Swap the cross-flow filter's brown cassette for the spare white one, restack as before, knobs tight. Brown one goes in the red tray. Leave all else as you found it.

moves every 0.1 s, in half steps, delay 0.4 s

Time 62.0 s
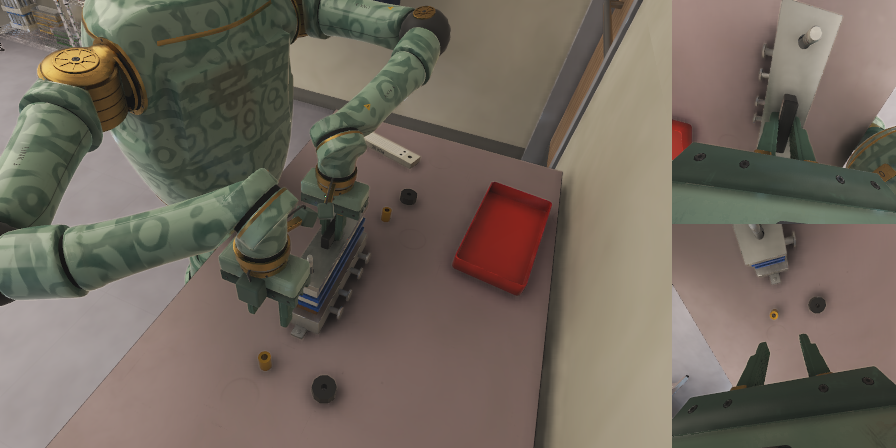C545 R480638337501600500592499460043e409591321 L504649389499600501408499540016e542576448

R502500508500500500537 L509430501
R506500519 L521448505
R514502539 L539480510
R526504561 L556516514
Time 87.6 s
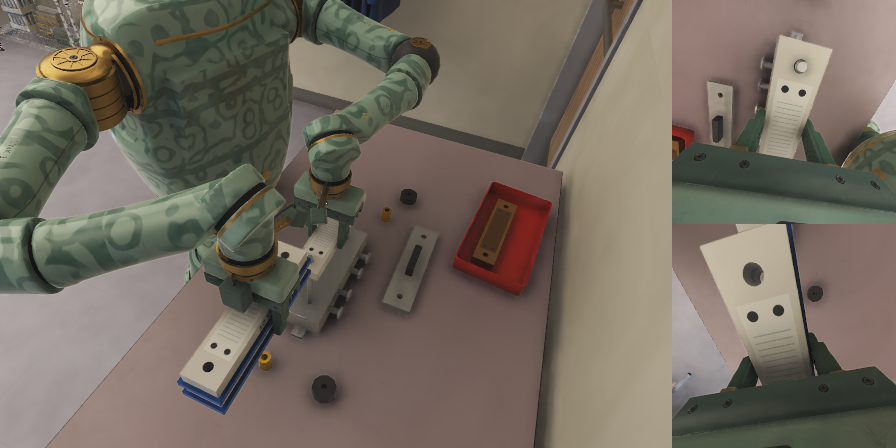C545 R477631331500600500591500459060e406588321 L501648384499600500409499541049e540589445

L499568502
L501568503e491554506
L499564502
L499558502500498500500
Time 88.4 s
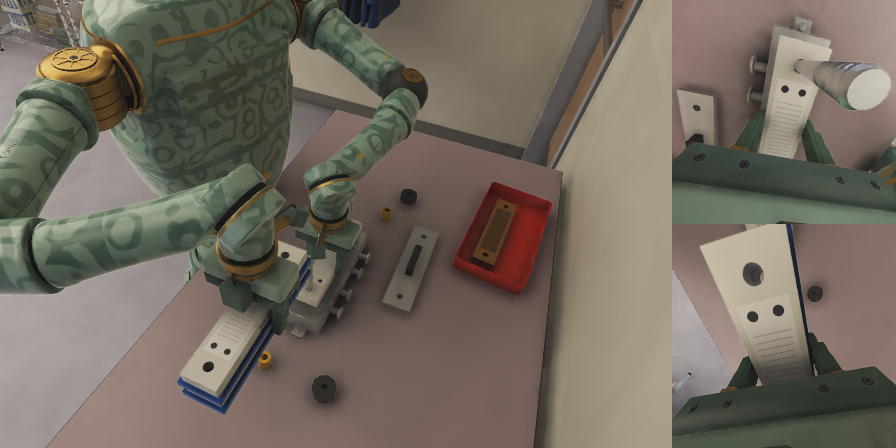C545 R477631331500600500591500459060e406588321 L501671384499600501409499541049e537604446

hold
L499502502500500500521
hold
L500500500
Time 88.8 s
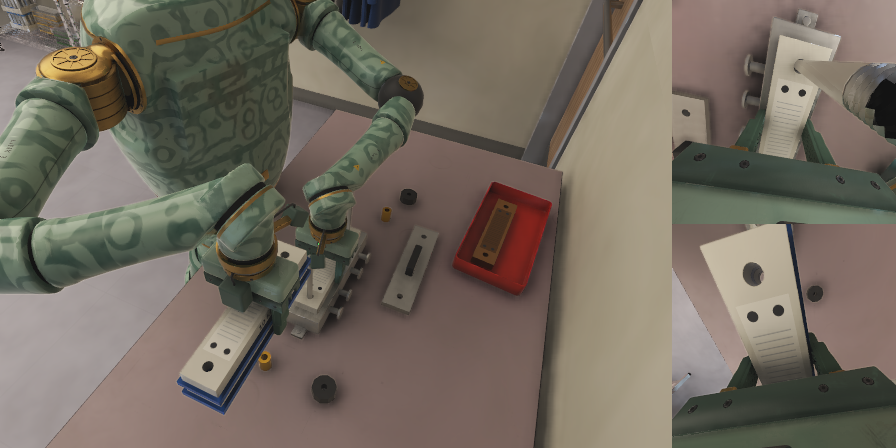C545 R477631331500600500591500459060e406588321 L501676385499600501408499540049e536608446

hold
L499496502
L499484502
L502470501
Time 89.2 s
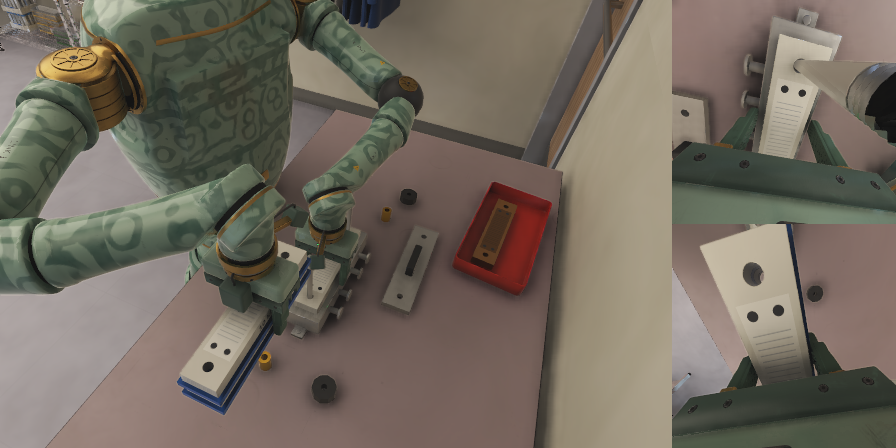C545 R477631331500600500591500459060e406588321 L501676385499600501408499540070e536608446

R503496509 L507448505
R507498522 L519432508
R516498540 L545446516
R525498556 L569468526500502500467
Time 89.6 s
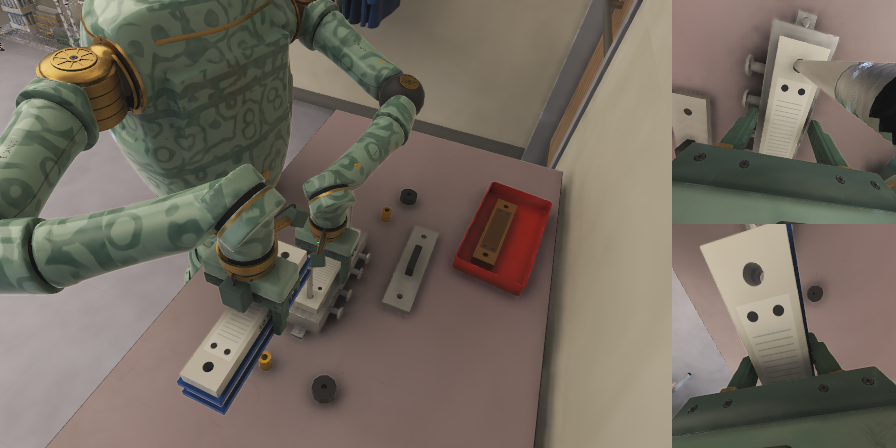C545 R477631331500600500591500459060e406588321 L501674385499600501408499540070e536607446

R532498573e551504504 L586488530
R536498585 L593500530
R538500589 L595504532
R540498591 L597502533
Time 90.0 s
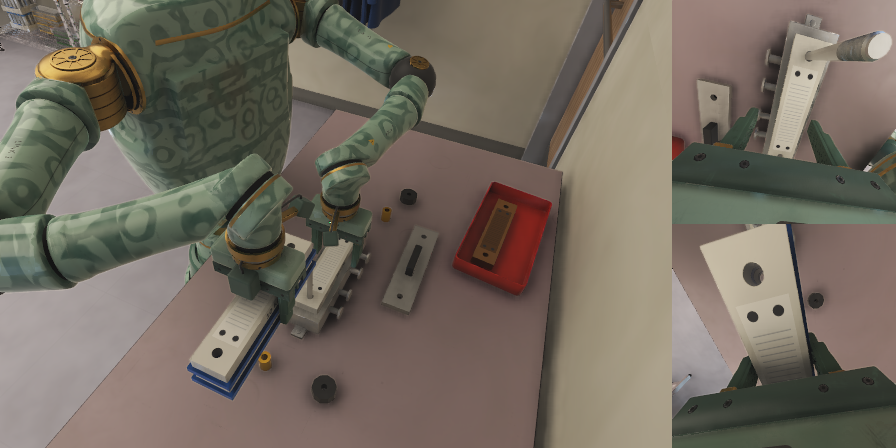C545 R480631337500600500591500459060e408587321 L508662387499600500408499540064e541599449

R540498591 L597504533
R537500591 L593510530
R538500589 L573530524
R538498589 L554546518
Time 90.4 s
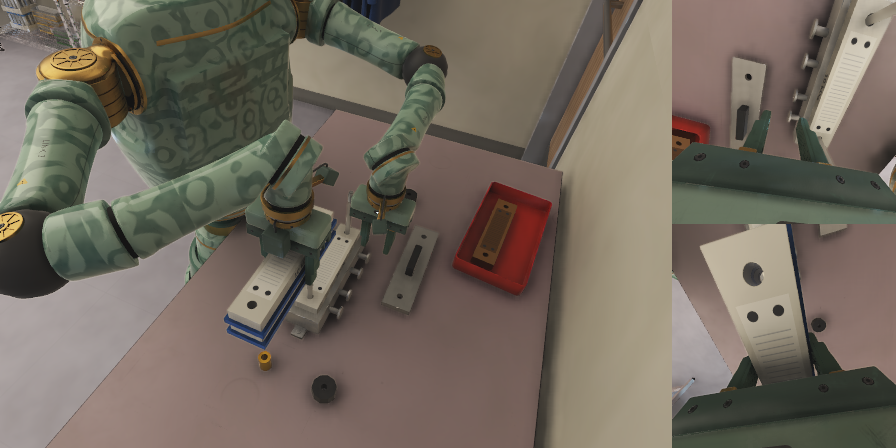C545 R488632356500600500591500459060e421587323 L529662394499600500409499541037e549599461

R536498585e575498542 L529544510
R534500582 L509532504
R526508564 L500516500
R518516544
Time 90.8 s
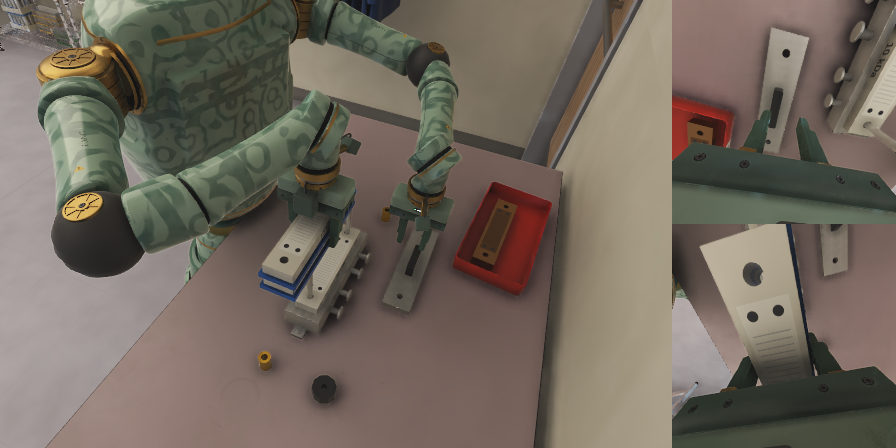C545 R497633375500600500591500459060e439585328 L547667399499600501409499541037e552601470

R508520523
R503518507
R499510502
hold
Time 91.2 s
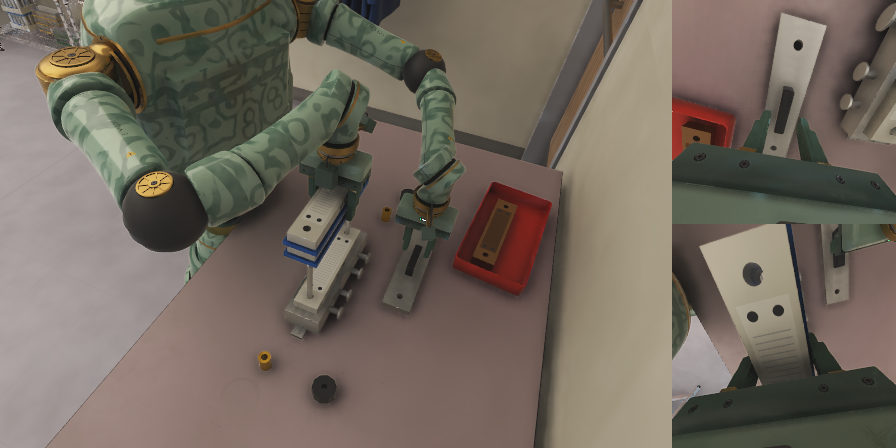C545 R504635392500600500591500459060e455586338 L550673401499600501409499541037e551605471

hold
L499500502
hold
hold
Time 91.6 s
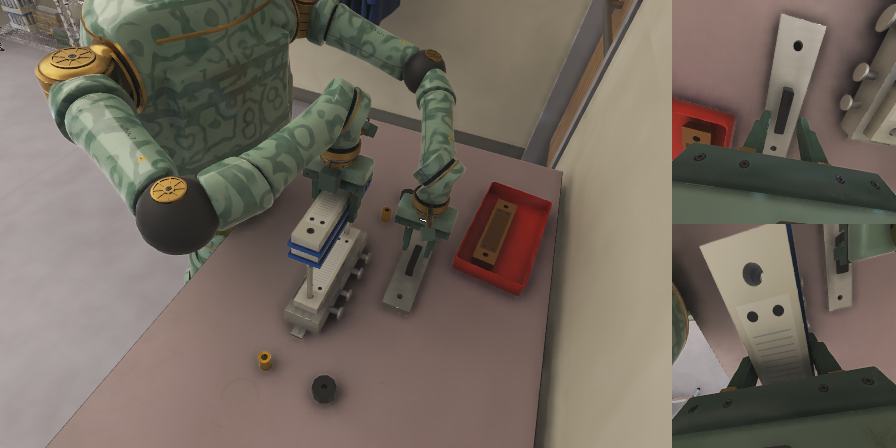C545 R504638393500600500591500459060e456588339 L550673400499600501409499541037e551605471

R498496499 L497500501
hold
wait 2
R499506502497500501500
R499514502
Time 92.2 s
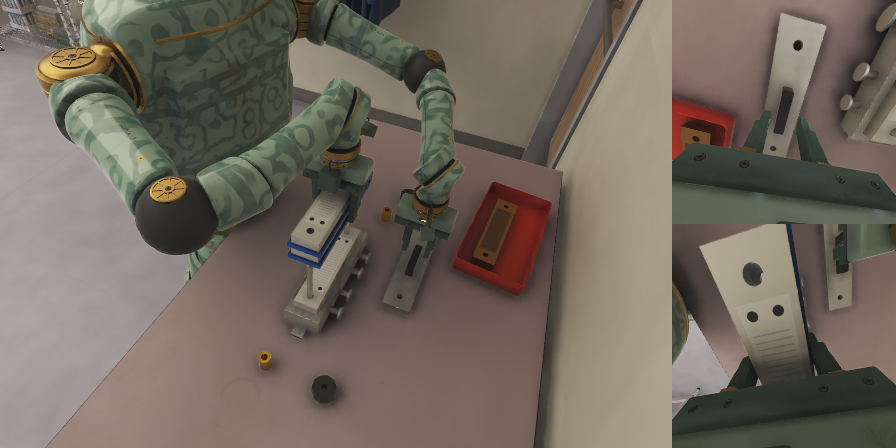C545 R504638393500600500591500459060e456588339 L550673400499600501409499541037e551605471

R499516502
R499512502
R497506501
hold
hold
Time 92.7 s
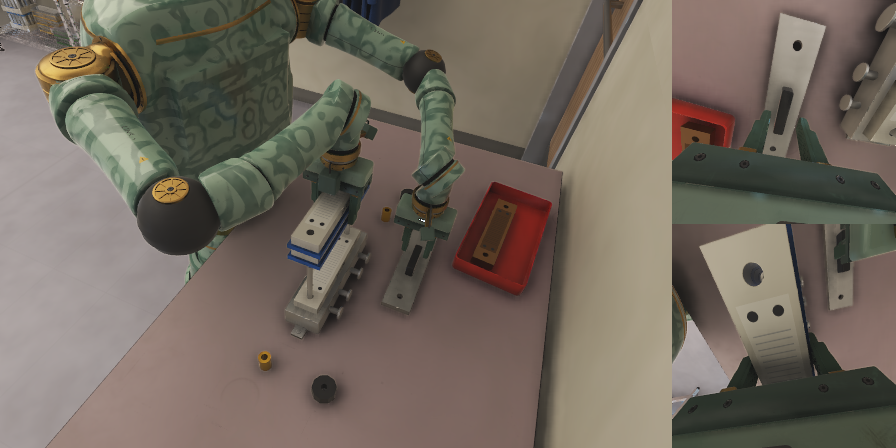C545 R504640393500600499591500459060e456589339 L550673400499600501409499541037e551605471

hold
R500506500
R500514500
R499520502
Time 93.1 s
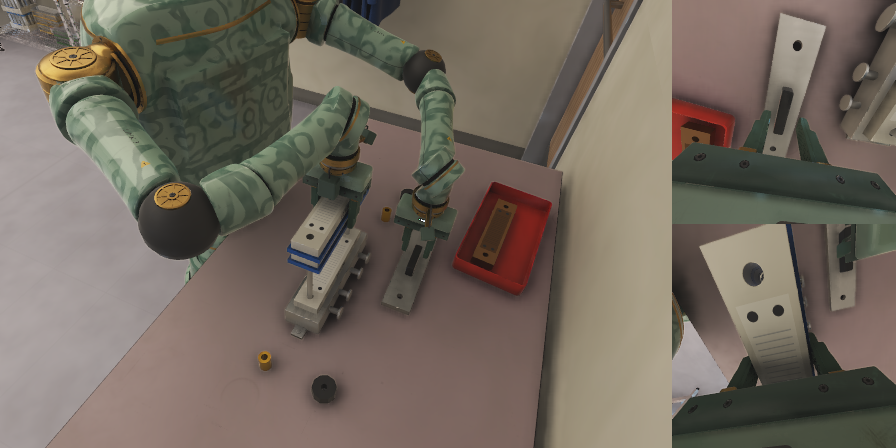C545 R504642393500600499591500459060e456590339 L550673400499600501409499541037e551605471

R499520502
R499514502
R499510502
R499506502
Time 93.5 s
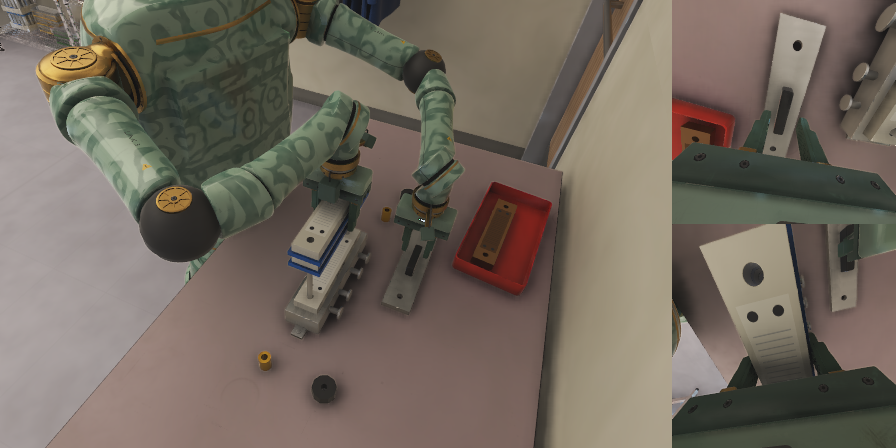C545 R504645393500600499591500459060e456593339 L550673400499600501409499541037e551605471

hold
hold
hold
R498508499
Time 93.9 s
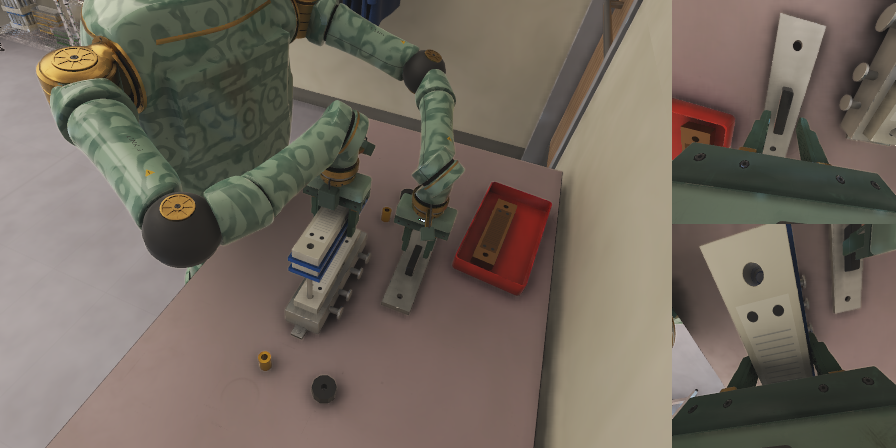C545 R504648393500600499591500459060e455595339 L550673400499600501409499541037e551605471

R498520499e496526502
R498528499e495534504
R500534500e495530504
R499536502e495526504
R499536502
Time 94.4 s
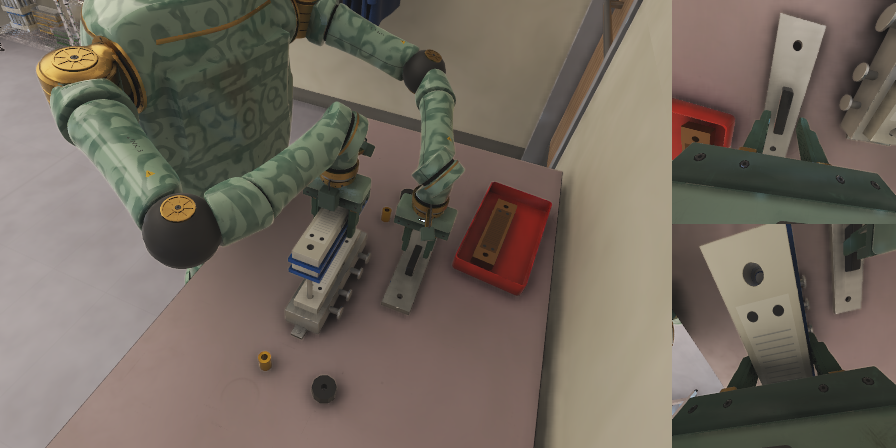C545 R504649393500600499591500459060e455596339 L550673400499600501409499541037e551605471

R499534502
R497536501
R498536499
R500534500
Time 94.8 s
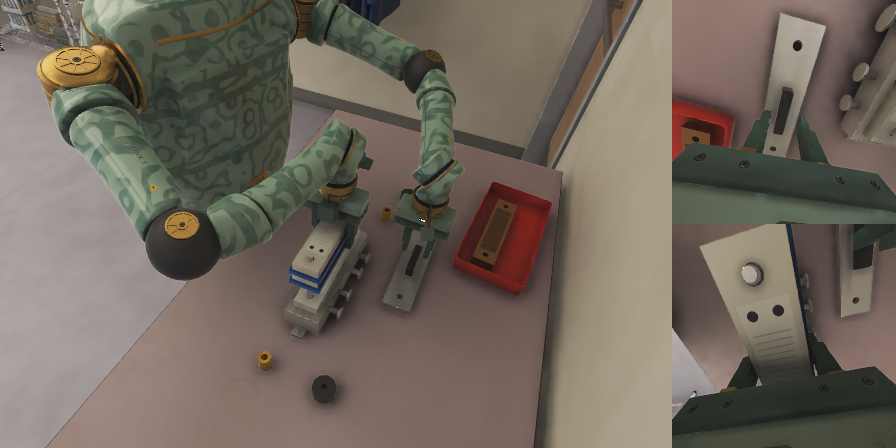C545 R504657393500600499591500459060e454603340 L550673400499600501409499541037e551605471

R499528502
R499520502
R499508502
hold
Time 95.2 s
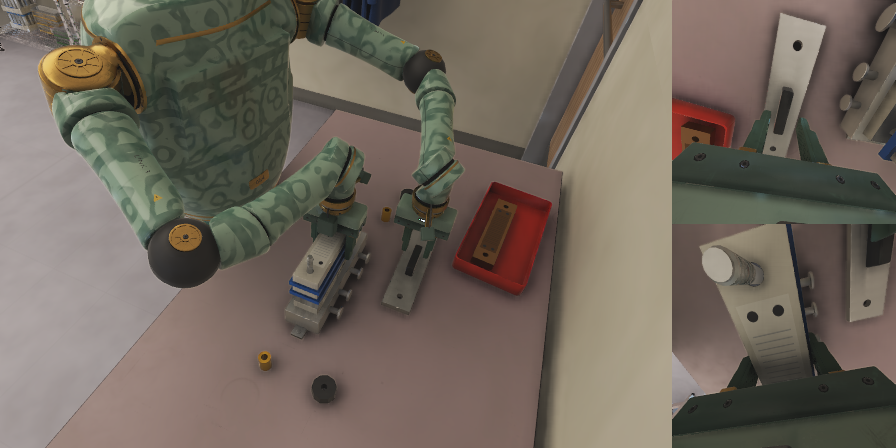C545 R504665393500600499591500459060e453609342 L550673400499600501409499541037e551605471

R498500499
hold
R498502499500498500521 L500500500
L500508500500498500500
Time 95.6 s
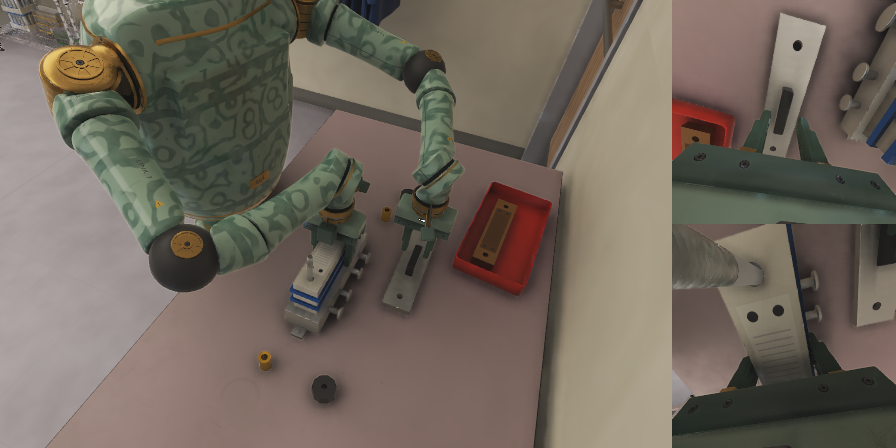C545 R504670393500600500591500459060e452612343 L550673400499600501409499541037e551605471

R500500500 L500518500
R499486502 L500532500
R499468502 L500540500
R500444500 L500534500
R500424500 L500522500499500497463
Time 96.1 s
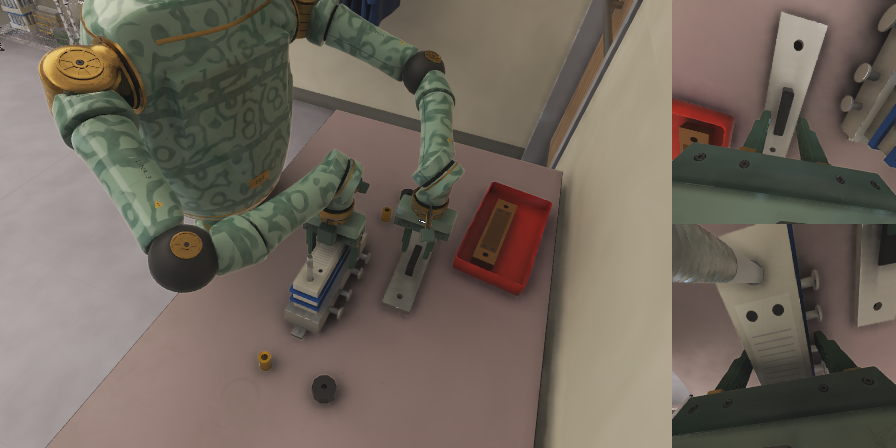C545 R504670393500600500592500460081e452613342 L550675400499600501408499540037e551606471

R499412497 L500510500
R495406494e506436487 L500500500
R486406478 L500488500
R477414460500500500462 L500472500
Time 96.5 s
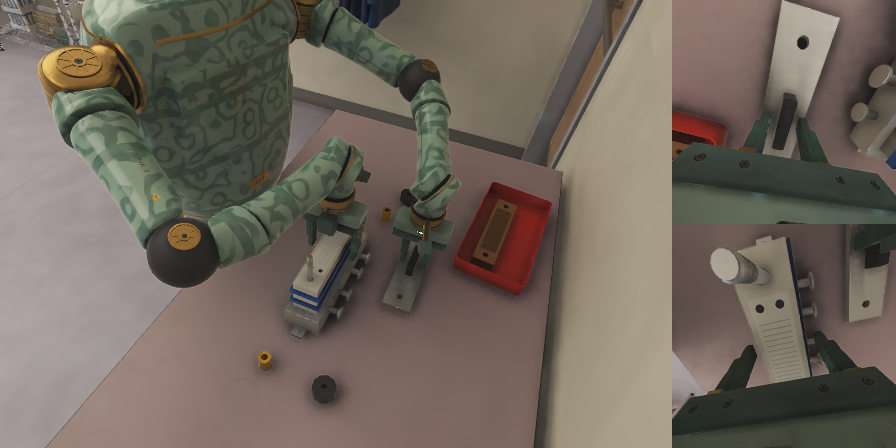C545 R504661393500600500592500460081e453608341 L550682400499600501408499540035e549610470

R466434440 L500438500
R454456427 L497406498
R446482416 L491392496
R445502411e411514460 L485378494
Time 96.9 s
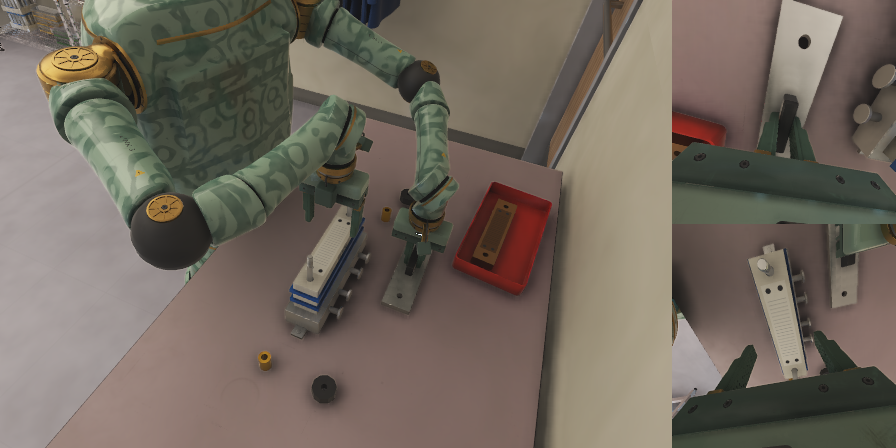C545 R502642389500600500592499460078e453593337 L550683401500600501408500540016e549611470

R448514410 L474380492
R448518413 L462392491
R447528415 L445404489
R451538420 L433412485
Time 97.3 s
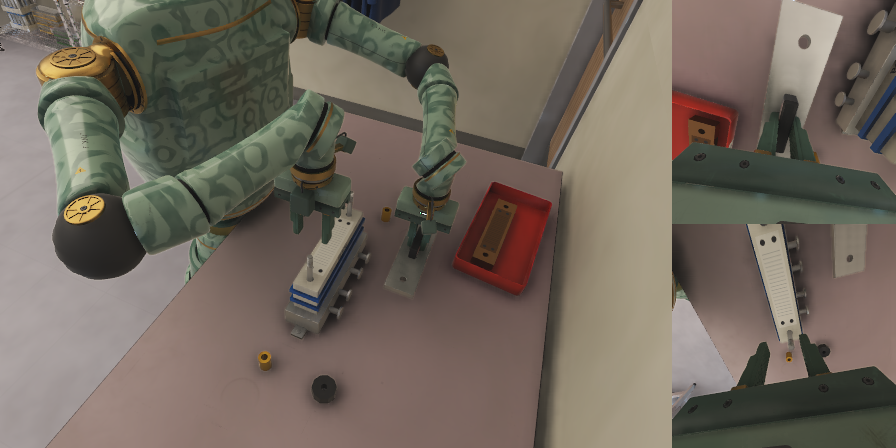C545 R493634372501600500592499460043e439586328 L549666400500600501408499539016e552603471

R456556430 L423424481
R463572441 L419434480
R474586457 L412442480
R483592476 L409446481
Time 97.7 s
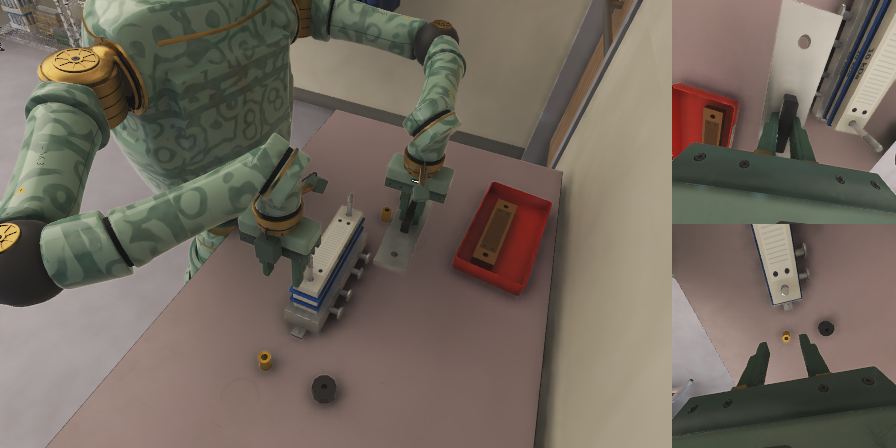C545 R481641351500600500592500460043e414593322 L538643398500600501408500539016e553587467

R491594489 L410450482e473470455
R495586497 L417458484e472478456
R499566502 L433484485e476488464
R499542504 L449510489e482500473
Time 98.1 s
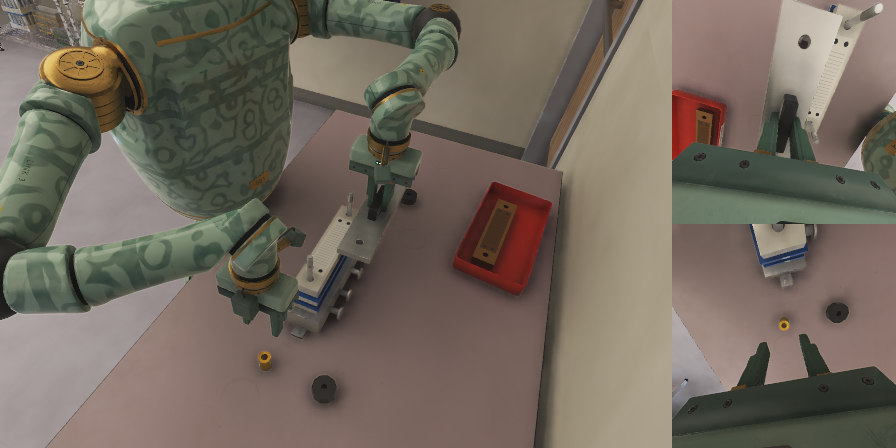C545 R475656342500600500592500460043e405599323 L522634394500600501408500539016e551579461

R501518503 L473520496e490512483
L490518500e496514492
L499506502e502510501
Le500498500
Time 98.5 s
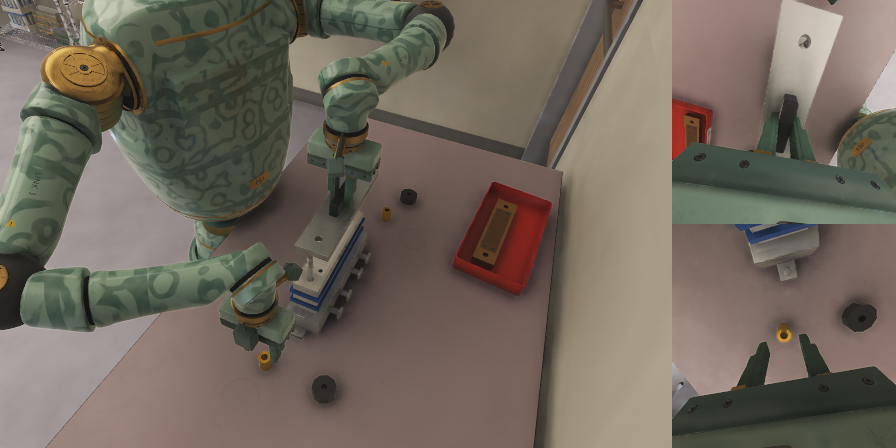C545 R475673340500600500592500460043e404608325 L506630390500600500408500540016e545575451

L499488502e502492504
Le498492499
Le498490499
hold
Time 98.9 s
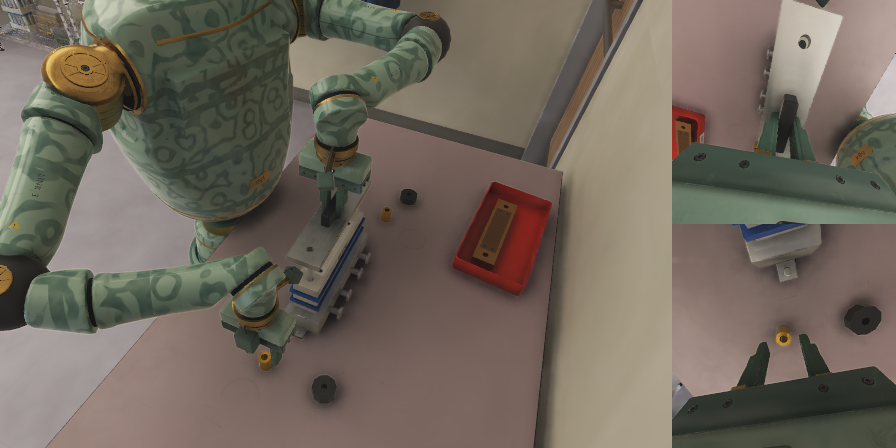C545 R475675340500600500592500460043e404609325 L504635389500600500408499540016e543579449

R499498504
hold
hold
hold
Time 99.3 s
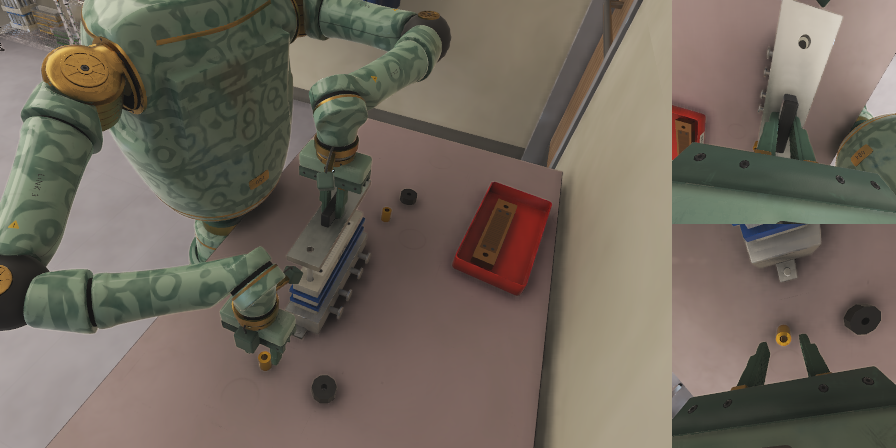C545 R475675340500600500592499460043e404609325 L503635389500600500408500540016e543579449

L498496503499500502500
L498502503
L498504503
L499502502
hold
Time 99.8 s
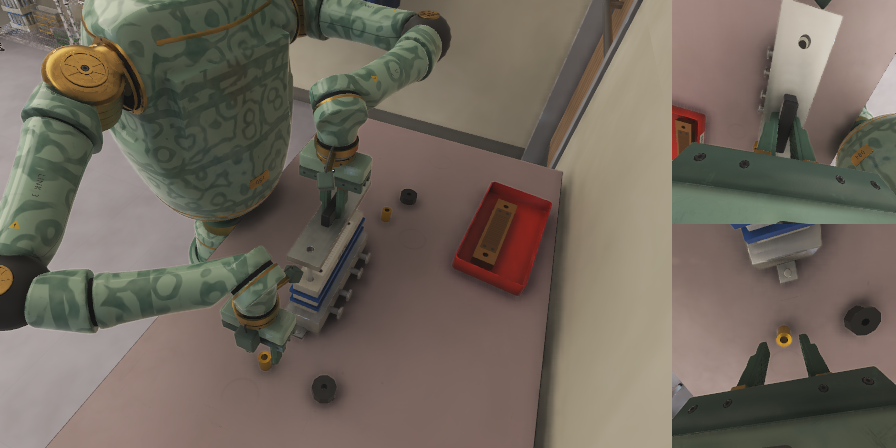C545 R475675341500600500592499460043e404609325 L503635389499600500408499540016e544579449

hold
hold
hold
hold
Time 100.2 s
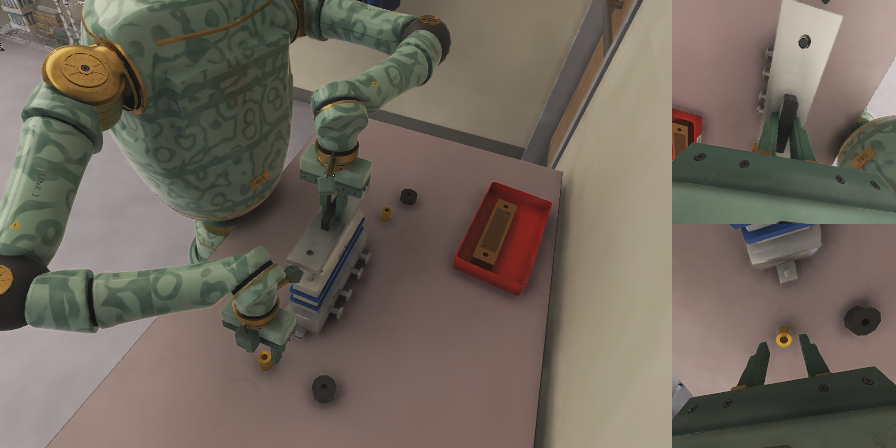C545 R475675341500600500592499460043e404609325 L503638389499600500408499540016e544581450

hold
L498488503
hold
L499488502
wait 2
L499498502
L499506502
L499510502
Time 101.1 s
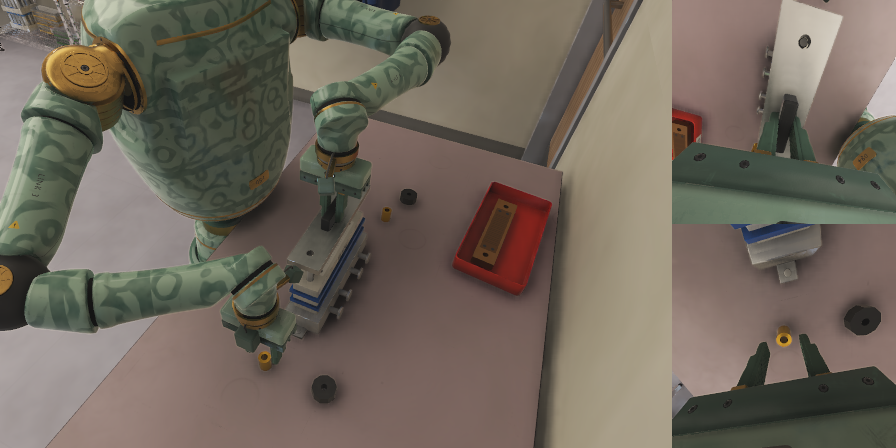C545 R475675341500600500592499460043e404609325 L504638390499600500408499540016e544581450

L499510502
L498508503
L498504503
hold
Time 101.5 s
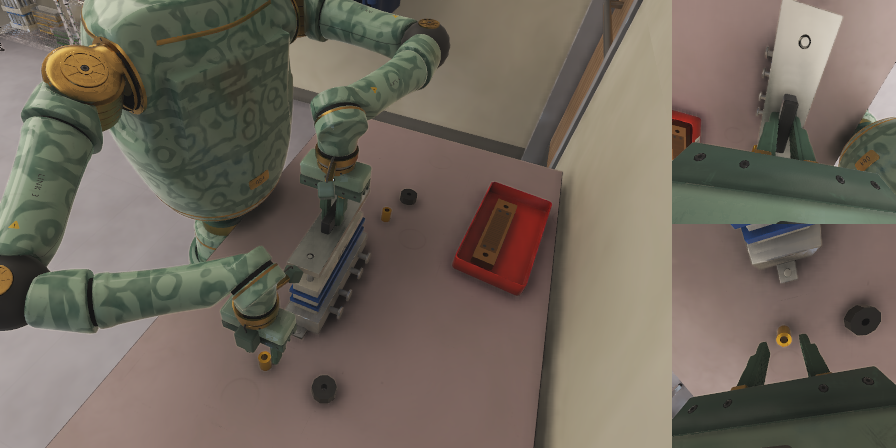C545 R475675341500600500592499460043e404609325 L504641389499600500408499540016e544582450

hold
hold
L497498501
L497508501
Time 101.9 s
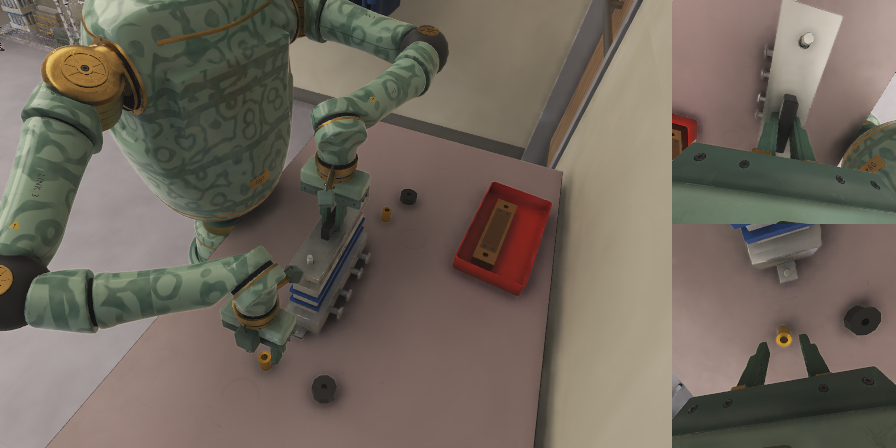C545 R475675341500600500592499460043e404609325 L504645390499600500408499540016e544585450

L499520502
L499526502
L498520503
L499506502
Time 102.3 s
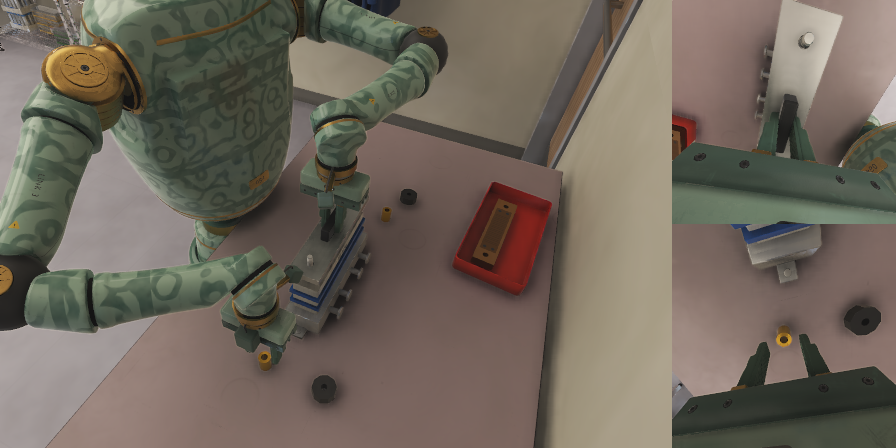C545 R475675341500600500592499460043e404609325 L503646390499600500408499540016e544586450

L499496502
L499490502499500502500
L499490502
hold
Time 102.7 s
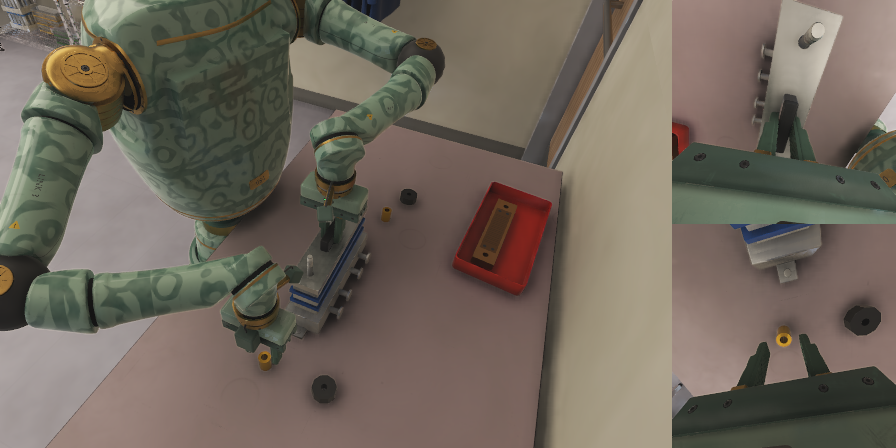C545 R475675341500600500592500460043e404609325 L503653390499600500408499540016e543591450

L497500501499500502520
hold
hold
hold
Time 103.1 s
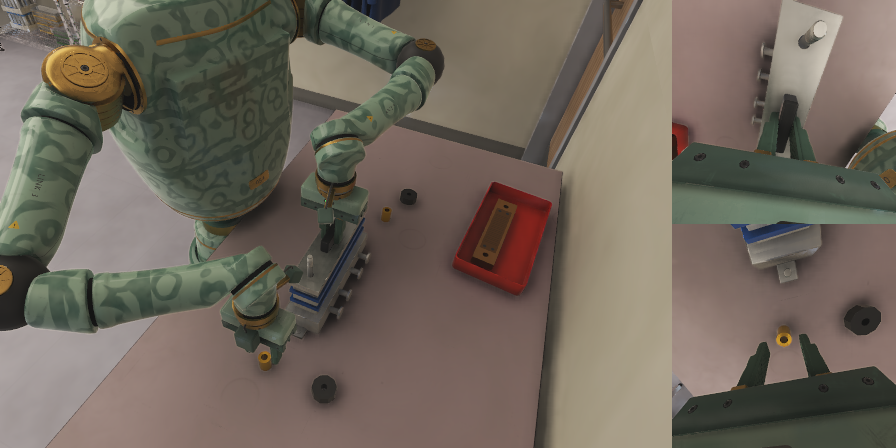C545 R475675341500600500592499460043e404609325 L504653390499600501408499540016e543591449

L501498503500500500500
R499498502 L501486503
L499470502
L501444503
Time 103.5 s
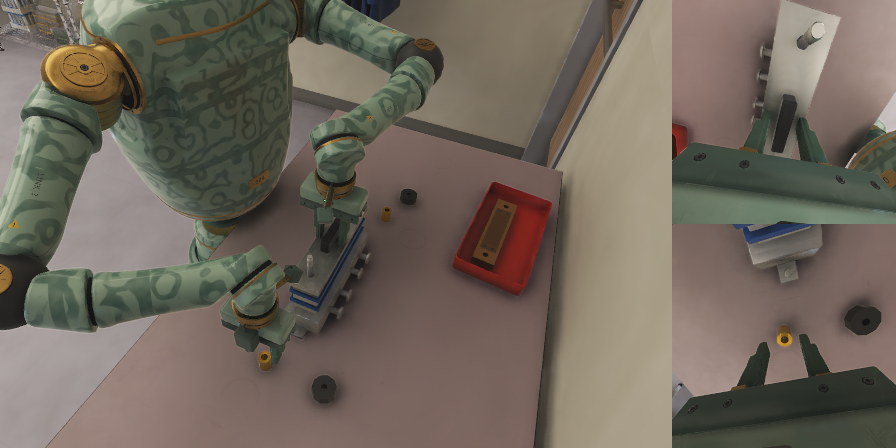C545 R475675341501600500592499460043e404609325 L503653390498600500408498540036e543591449

L504422508
L513418524
L526428543501500498507
L542458563
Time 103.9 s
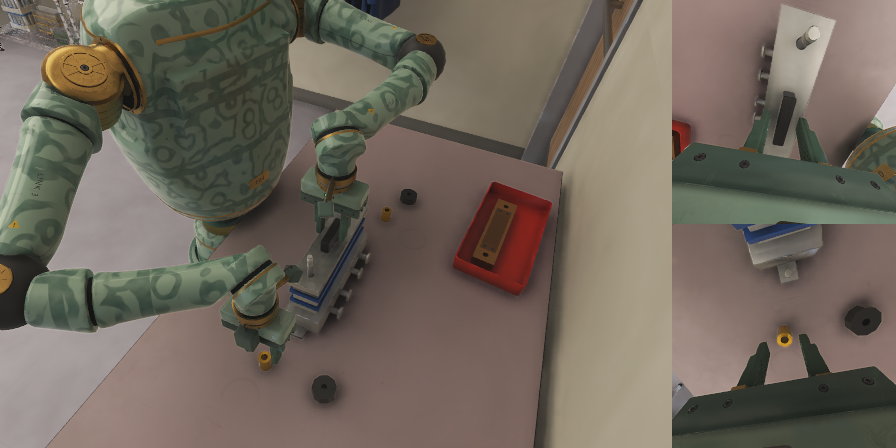C545 R475675341501600500592499460043e404609325 L503649390498600500408498540036e544589450

L556486578
L558506584e540514591
L560516585e535522597
L558522584e528526600
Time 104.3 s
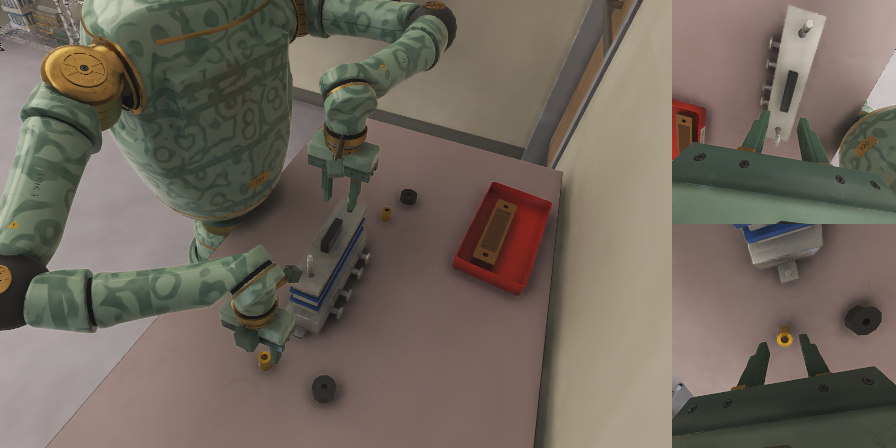C545 R475675341501600500592499460043e404609325 L508632396499600500408499540043e547576455

L558526584
L555534582
L551546577
L545562565
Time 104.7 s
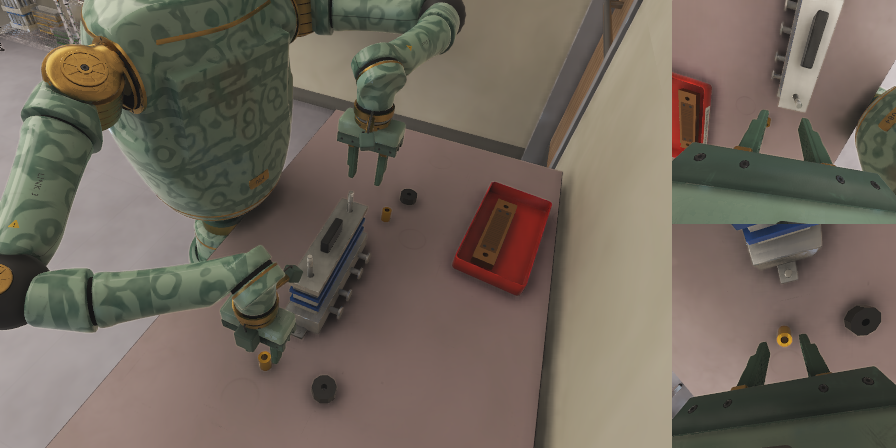C545 R475675341501600500592499460043e404609325 L521634414499600500408499540043e555577474

L537576555
L527588538
L517592524
L509594511
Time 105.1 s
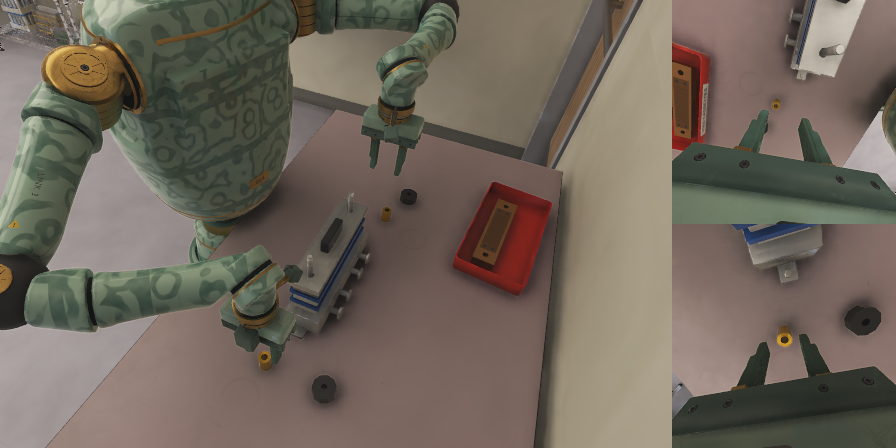C545 R475675341501600500592499460043e404609325 L534644432499600500408499540043e558587500

L502588504
L497566501
L498540499498500499500
L500516500
